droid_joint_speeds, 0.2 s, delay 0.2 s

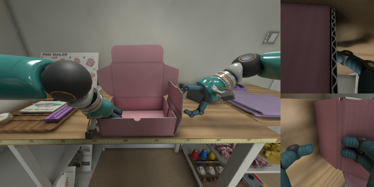R joints 55 58 -47 85 118 -62 -71, 501 -148 66, 0 78 -63, 0 63 78, 45, tips 0 -32 129, 12 30 130, -12 30 131. L joints 66 49 -72 115 29 -78 -5, 505 124 12, 59 -1 -80, 1 100 -1, 4, tips 0 10 129, 12 -12 129, -12 -11 131. Torso joints 473. Base. Head 0 22. Camera 200 0 243, 93 0 -37, 0 -100 0

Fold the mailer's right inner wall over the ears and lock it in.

[0.36, 0.01, -0.39, 0.42, -0.74, 0.26, 0.90, 0.65, 0.000, 0.000, 0.000, 0.000, 0.000, 0.000, 0.000, 0.000, 0.000, 0.00, 0.00, 0.00, 0.00, 0.00, 0.00, 0.00, 1.00, 0.000, 0.000, 0.000, 0.000, 0.000, 0.000, 0.000, 0.000, 0.000, 0.000, 0.000, 0.000, 0.00, 0.00, 0.00]
